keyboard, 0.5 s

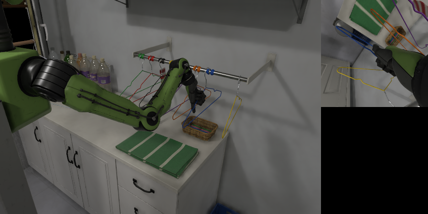R 227 485 967, 83 40 -38, -12 80 59, 0, tips 54 100 78, 23 46 56, 5 45 53, -13 42 46. Base. Camera 1733, 1 46 89, 100 -2 0

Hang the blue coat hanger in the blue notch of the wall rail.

> a2 r19 w16 k1 q3 j2
